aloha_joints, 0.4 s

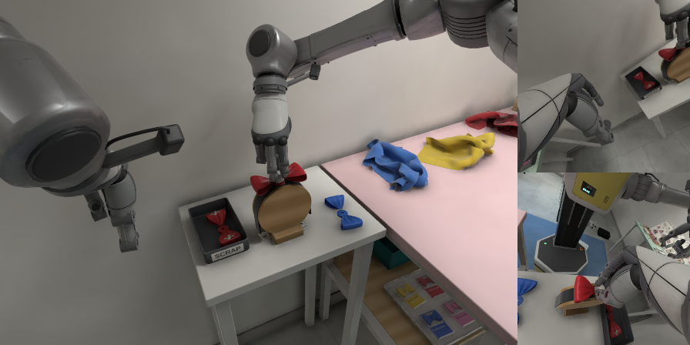R joints 109 45 -118 73 -19 83 62, 598 -96 170, 0 -1 -100, -81 59 0, 7, tips 16 36 134, 25 55 134, 7 64 136, -11 46 60. L joints 101 82 -74 126 -97 75 -113, 506 188 237, 0 0 -100, -100 7 0, 19, tips 16 -26 122, 17 -75 123, 7 -47 80, -11 -43 71. Torso joints 574. Base. Camera 145 166 520, 75 -36 -56, -48 -88 -7
[1.768, 1.426, -1.286, 2.203, -1.690, 1.315, -1.972, 0.18, 0.016, -0.026, 0.122, 0.017, -0.075, 0.123, 0.007, -0.047, 0.080, -0.011, -0.043, 0.071, 1.911, 0.779, -2.061, 1.270, -0.336, 1.451, 1.082, 0.07, 0.016, 0.036, 0.134, 0.025, 0.055, 0.134, 0.007, 0.064, 0.136, -0.011, 0.046, 0.060, 0.574, 0.000, 0.000, 0.000]

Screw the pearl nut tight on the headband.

[1.769, 1.426, -1.286, 2.204, -1.690, 1.316, -1.971, 0.18, 0.016, -0.026, 0.122, 0.017, -0.075, 0.123, 0.007, -0.047, 0.080, -0.011, -0.044, 0.071, 1.907, 0.780, -2.059, 1.272, -0.336, 1.447, 1.078, 0.24, 0.015, 0.027, 0.134, 0.026, 0.070, 0.134, 0.007, 0.073, 0.135, -0.011, 0.045, 0.065, 0.574, 0.000, 0.000, 0.000]
